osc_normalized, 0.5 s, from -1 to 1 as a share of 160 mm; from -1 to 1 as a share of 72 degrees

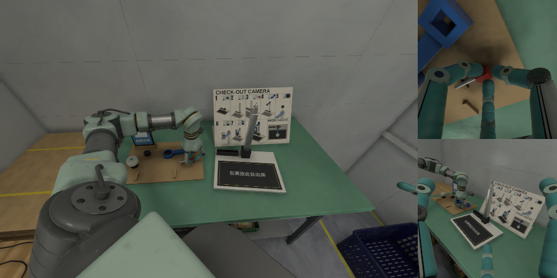R 536 -174 347, 8 99 9, 94 -4 -35, 142, tips 0 -82 147, 71 41 147, -71 41 147. L 412 441 29, -3 3 -100, 70 -71 -4, 16, tips 0 15 142, 15 -7 142, -14 -6 142. Base. Head 41 41. Camera 89 56 598, 57 49 -66, 65 -76 0

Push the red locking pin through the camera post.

[0.000, 0.000, 0.000, 0.000, 0.000, 0.000, -1.00, 0.000, 0.000, 0.000, 0.000, 0.000, 0.000, 0.000, 0.000, 0.000, 0.000, -0.001, -0.003, 0.000, 0.000, 0.000, 0.48, 0.000, 0.027, 0.008, 0.029, -0.016, 0.015, -0.039, -0.021, 0.013, 0.000, 0.000, 0.000, 0.000, 0.000]
